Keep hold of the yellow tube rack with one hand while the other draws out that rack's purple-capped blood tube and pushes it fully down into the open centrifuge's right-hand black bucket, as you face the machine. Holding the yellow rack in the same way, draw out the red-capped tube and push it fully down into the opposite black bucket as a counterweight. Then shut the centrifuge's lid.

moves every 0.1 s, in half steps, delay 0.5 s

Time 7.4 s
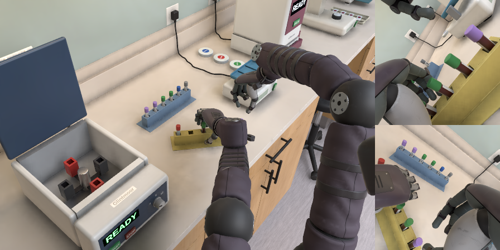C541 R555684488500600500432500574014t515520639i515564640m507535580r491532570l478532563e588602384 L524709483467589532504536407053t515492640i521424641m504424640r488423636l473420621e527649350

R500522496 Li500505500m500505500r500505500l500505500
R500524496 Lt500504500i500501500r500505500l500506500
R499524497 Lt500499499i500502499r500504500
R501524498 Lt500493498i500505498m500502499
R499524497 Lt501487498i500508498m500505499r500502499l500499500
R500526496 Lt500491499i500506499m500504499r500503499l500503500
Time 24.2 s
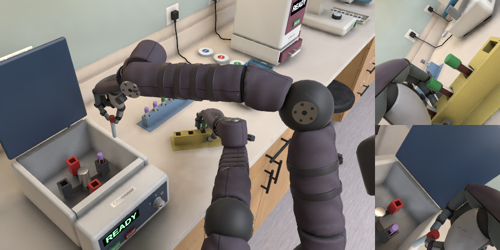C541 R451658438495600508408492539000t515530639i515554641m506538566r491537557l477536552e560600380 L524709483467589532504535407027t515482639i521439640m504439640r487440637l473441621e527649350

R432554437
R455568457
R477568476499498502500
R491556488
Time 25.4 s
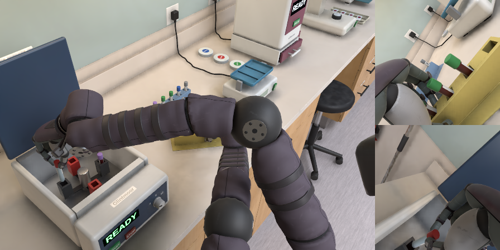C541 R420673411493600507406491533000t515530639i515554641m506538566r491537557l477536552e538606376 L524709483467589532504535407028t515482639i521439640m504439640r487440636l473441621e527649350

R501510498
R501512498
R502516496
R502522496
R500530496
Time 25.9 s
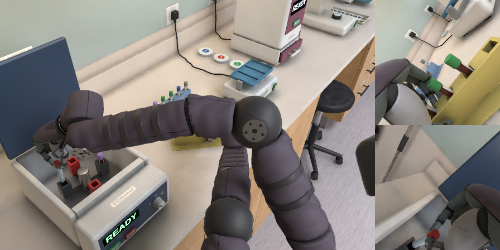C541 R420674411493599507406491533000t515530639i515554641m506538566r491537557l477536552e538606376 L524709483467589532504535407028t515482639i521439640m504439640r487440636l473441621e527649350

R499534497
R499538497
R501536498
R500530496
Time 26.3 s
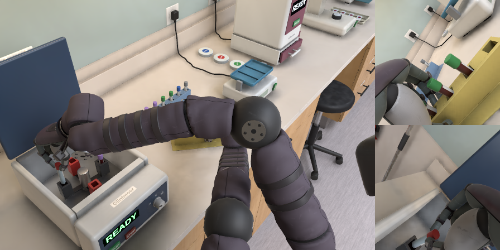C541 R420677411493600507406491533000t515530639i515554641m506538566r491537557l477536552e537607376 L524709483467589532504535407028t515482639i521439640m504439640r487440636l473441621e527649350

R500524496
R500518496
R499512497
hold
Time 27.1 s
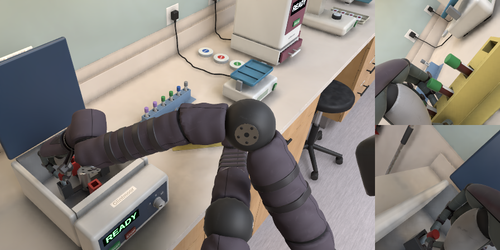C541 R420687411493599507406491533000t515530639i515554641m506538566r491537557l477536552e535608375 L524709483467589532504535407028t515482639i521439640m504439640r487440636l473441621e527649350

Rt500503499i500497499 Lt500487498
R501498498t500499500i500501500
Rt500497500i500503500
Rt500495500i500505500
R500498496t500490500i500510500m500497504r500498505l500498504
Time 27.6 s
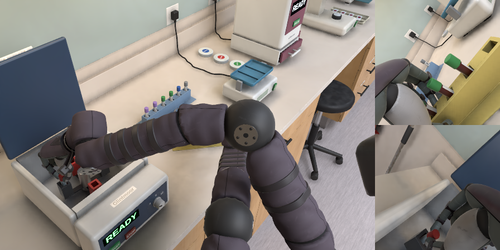C541 R420687411493599507406491533000t515530639i515554641m506538566r491537557l477536552e535608375 L524709483467589532504535407028t515482639i521439640m504439640r487440636l473441621e527649350

Rt500493500i500507500m500497509r500496508l500498505
Rm500497509r500496508l500498505
Rm500500508r500499506l500498505
Rm500501505r500499505l500498505
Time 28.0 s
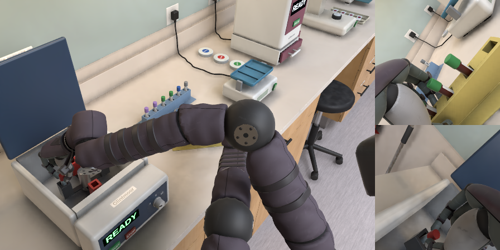C541 R420687411493600507406491533005t514527639i514557641m506538566r491537557l477536552e535608376 L524709483467589532504535407028t515482639i521439640m504439640r487440636l473441621e527649350

hold
R499496497m500500502
hold
Rl500500501
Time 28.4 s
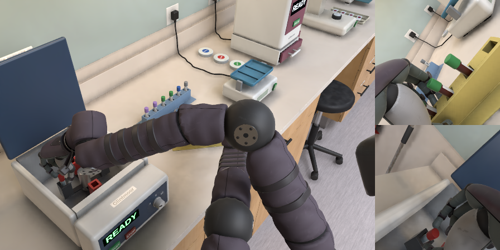C541 R420687411493600507406491533014t514520639i514564641m506534576r491533566l477533559e535608375 L524709483467589532504535407028t515482639i521439640m504439640r487440636l473441621e527649350

R502494496
R502482496
R501466498
R501440498
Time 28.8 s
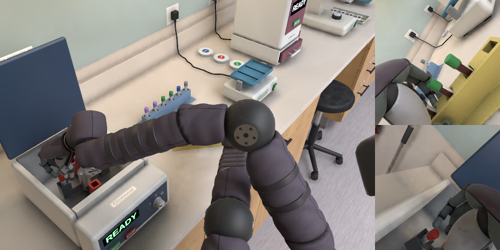C541 R420687411493599507406491533015t514520639i514564641m506535579r491532570l477532562e535608375 L524709483467589532504535407028t515482639i521439640m504439640r487440636l473441621e527649350

R502418501502500501500
R508398514504504505500
R516388529506506510500
R525390546507510516500
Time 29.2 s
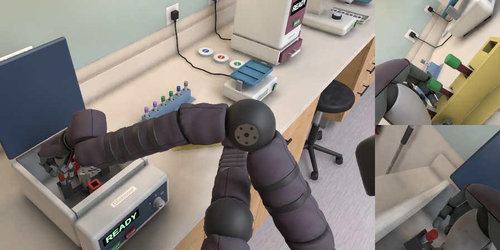C541 R420685411493600507406491533014t514520639i514564641m506535579r491532570l477532563e536607376 L524709483467589532504535407028t515482639i521439640m504439640r487440636l473441621e527649350

R532392559507512520500
R534398567508514523500
R536400570510514524500
R536404570512514525500
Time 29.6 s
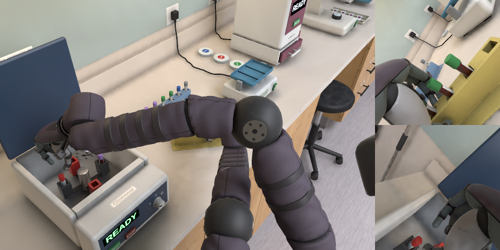C541 R421670413491599509407488534014t514520639i514564641m506535580r491532570l477532563e540605376 L524709483467589532504535407028t515482639i521439640m504439640r487440636l473441621e527649350

R538402571512514525500
R535404572512514525500
R533402573512516525500
R527402572512516525500
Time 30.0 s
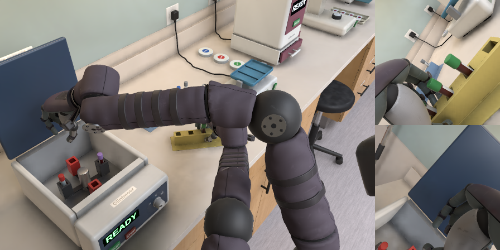C541 R425653424480597514412476540014t514520639i514564641m506535580r491532570l477532563e548602375 L524709483467589532504535407028t515482639i521439640m504439640r487440636l473441621e527649350

R520400568512516525500
R508408564512514525500
R496416557511512522500
R487434543508510518500
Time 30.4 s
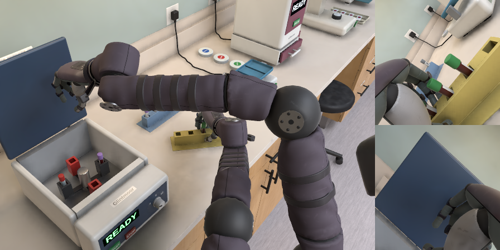C541 R431637438468592523420461545014t514520639i514564641m506535580r491532570l477532563e555599375 L524709483467589532504535407028t515482639i521439640m504439640r487440636l473441621e527649350

R485452528507508513500
R488472514
R494486503
hold
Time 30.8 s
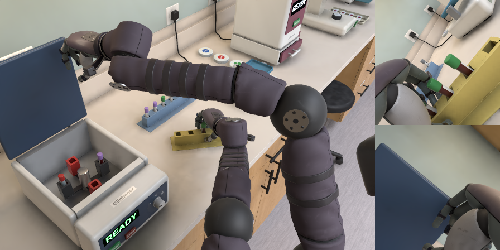C541 R432621449458585531430448549014t514520639i514564641m506535580r491532570l477532563e555599375 L524709483467589532504535407028t515482639i521439640m504439640r487440636l473441621e527649350

hold
hold
hold
R487498507t501488500i501512500
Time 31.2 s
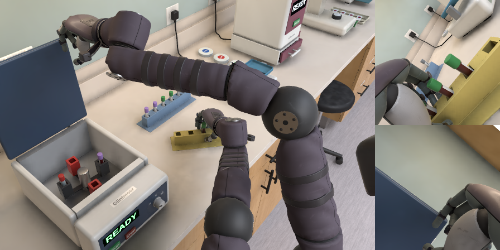C541 R430615454455582535435443550014t514520639i514564641m506535580r491532570l477532563e552600375 L524709483467589532504535407028t515482639i521439640m504439640r487440636l473441621e527649350

R471500519t501477500i501524500
R457510533t501470501i501533500
R452524537t500470499i500533500
R464540528t500478497
R484550509500500500500t500488497
R518538480497500496500
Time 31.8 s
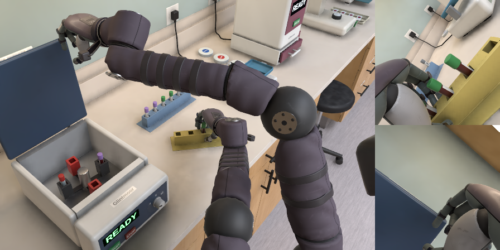C541 R429615454454582535435443550024t515514639i515571641m506535580r491532570l477532563e550601376 L524709483467589532504535407028t515482639i521439640m504439640r487440636l473441621e527649350

R550516455493500492500e557470484
R573496438491500488500
R585490428488500484500
R587492425487500482500i500495501
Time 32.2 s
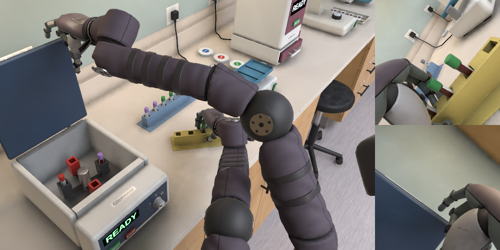C541 R422620460455582535434443550078t515478638i515609641m506535580r491532570l477532563e542606380 L524709483467589532504535407028t515482639i521439640m504439640r487440636l473441621e527649350

R588498423486500481500i499494501
R588504423484500480500i499493501 Lt502486498r501503499
R587510425484500480500
R585518426485500478500i499495501
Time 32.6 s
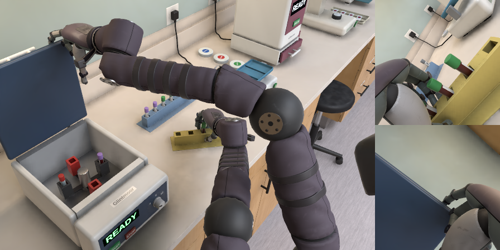C541 R430623454458585532432448552084t515475637i515614640m506535580r491532570l477532563e553600376 L524709483467589532504535407028t515482639i521439640m504439640r487440636l473441621e527649350

R584528427485500478500
R580538430486500481500
R579546432486500483500
R574556436488500484500i500497501
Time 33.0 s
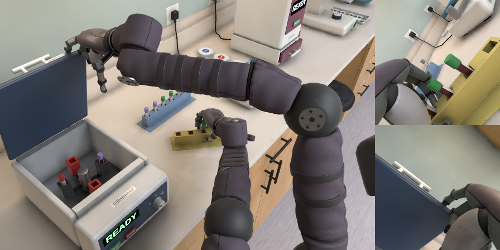C541 R443623443466591526428458555082t515475637i515611640m506535580r491532570l477532563e564597373 L524709483467589532504535407028t515482639i521439640m504439640r487440636l473441621e527649350

R571564438488500484500
R564572442490500485500
R560578446490500485500
R554586452491500488500i501498501
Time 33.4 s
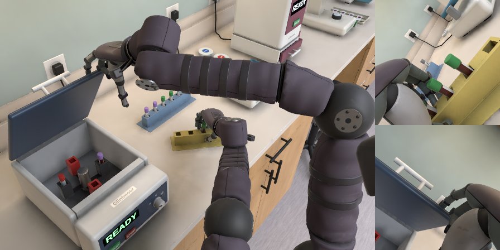C541 R459628430478596517424472558081t515476637i514609640m506535580r491532570l477532563e579595370 L524709483467589532504535407027t515482640i521439640m504439640r488440636l473441621e527649350

R547590457491500488500
R538586464493500492500i501499500
R530578471495500493500
R524572477
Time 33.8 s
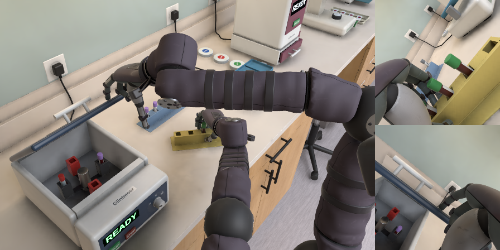C541 R470638421485598511422481560081t515475637i514608641m506535580r491532570l477532563e587595368 L524709483467589532504535407027t515482640i521439640m504439640r488440636l473441621e527649350

R519568483i500500501
R515566485499500497500i500501500
R511562488
R509558489498500499500
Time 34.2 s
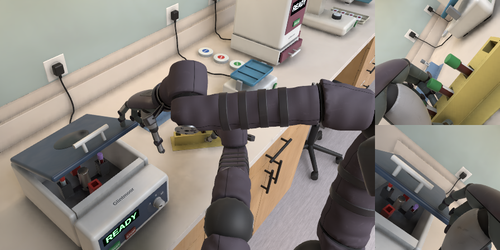C541 R479654413492599506421490560081t515475637i515608641m506535580r491532570l477532563e594596366 L524709483467589532504535407027t515482640i521439640m504439640r488440636l473441621e527649350

R507552492498500499500
R504544493
R503540495
R502540496
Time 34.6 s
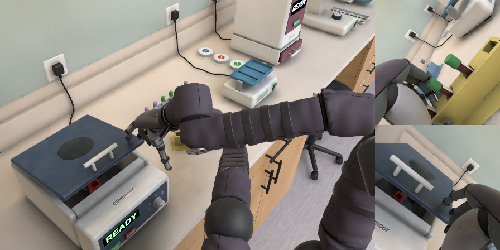C541 R482666411494600505421492560081t515475637i515609641m506535580r491532570l477532563e595596366 L524709483467589532504535407027t515482640i521439640m504439640r488440636l473441621e527649350

R504544497i501498501
R503540499495500493500i501496502
Ri501494503
Ri502492503
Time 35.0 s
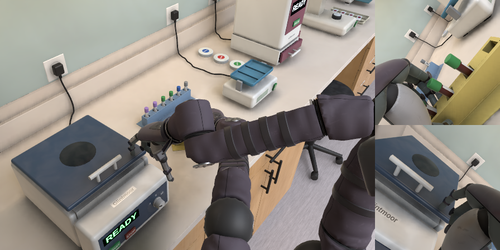C541 R483673410493600505421491560082t515475637i514610640m506535580r491532570l477532563e595596366 L524709483467589532504535407027t515482640i521439640m504439640r488440636l473441621e527649350

Ri502491503
Ri502491503
Ri503490503
R500514500i503489503 Lt500493499i500504499m500502499r500501500
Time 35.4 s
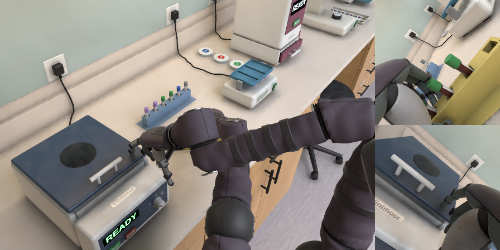C541 R483676409490599507421488560084t515475637i514614639m506535580r491532570l477532563e595596366 L524709483467589532504535407027t515482640i521439640m504439640r488440636l473441621e527649350

R500496500 Lt500499500i500500501m500501500r500501500
R500466500i502488503 Lt500502500i500498500m500498500r500498500l500498500
R499430497i502487503 Lt500504500i500496500m500496500r500496500l500495500
R500396496i500492502 Lt500509500i500488500m500489500r500486500l500487500
R502372492i499505499 Lt500512500i500487500m500487500r500487499l500482500
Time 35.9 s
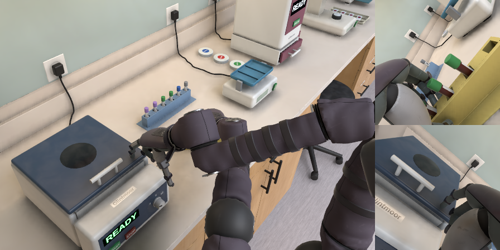C541 R483676410490599507421488560084t515475637i514613639m506535580r491532570l477532563e595596366 L524709483467589532504535407028t515482640i521439640m504439640r488440636l473441621e527649350

R506366490i498508498 L502486497t500506500r500488499
R508362490i499507498 L502470497t500501500r500495500
R509366489 L501444498
R508374490 L499420497t500499500
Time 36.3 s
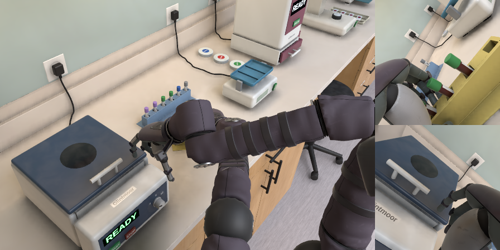C541 R483668410494600504421492561077t515475637i517601643m506535580r491532570l477532563e596596366 L524710483467589532504535407039t515487640i521433641m504433641r488434636l473435621e527649350

R508394490i500501500 L498402495
R505420491 L500396488
R503448495 L498396474
L498402453
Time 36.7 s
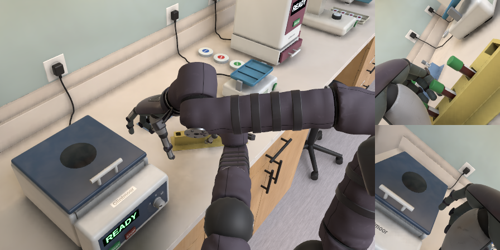C541 R484648409494600504421493561081t515476637i515608641m506535580r491532570l477532563e598596365 L524707483467589532504536407054t515493640i521424641m504424640r488423636l473421621e527649350

R500488496 L497418443
L498438446
L499462461
L501480478
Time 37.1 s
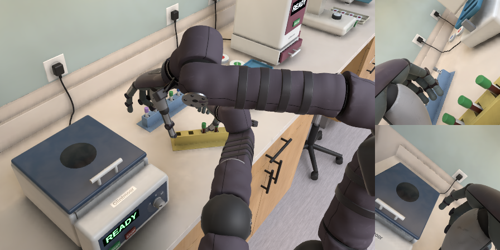C541 R485631408495600504421493561082t515475637i515610641m506535580r491532570l477532563e597596365 L524690482467589532504536407053t515492640i521424641m504424640r488423636l473421621e525642347

hold
hold
hold
hold
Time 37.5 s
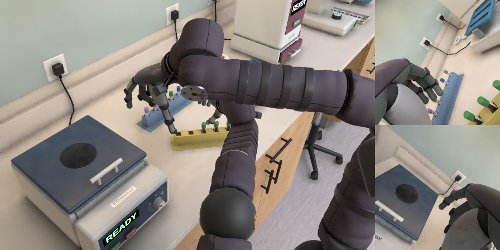C541 R485629408495600504421493560082t515475637i515610641m506535580r491532570l477532563e597596365 L524678474467589533504536407053t515492640i521424641m504424640r488423636l473421621e524629340

hold
hold
hold
hold
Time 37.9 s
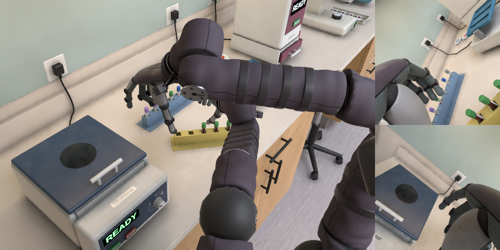C541 R485629408495600504421494561082t515476637i515610641m506535580r491532570l477532563e597596365 L524678473467589532504536407053t515492640i521424641m504424640r488423636l473421621e524627339

hold
hold
hold
hold
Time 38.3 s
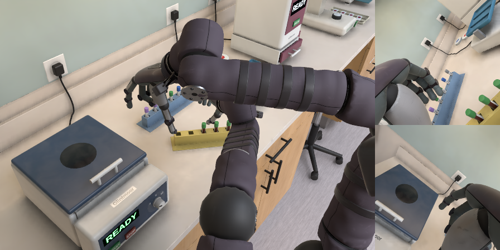C541 R485629408495600504421493561082t515475637i515610641m506535580r491532570l477532563e597596365 L524678473467589532504536407053t515492640i521424641m504424640r488423636l473421621e524627339

hold
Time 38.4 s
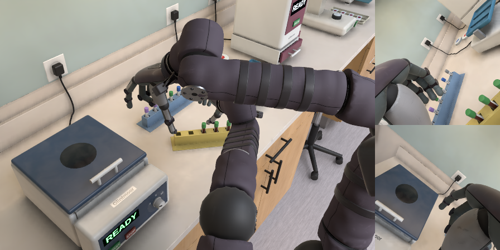C541 R485629408495600504421493561082t515476637i515610641m506535580r491532570l477532563e597596365 L524678473467589532504536407053t515492640i521424641m504424640r488423636l473421621e524627339

hold
hold
hold
hold
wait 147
done
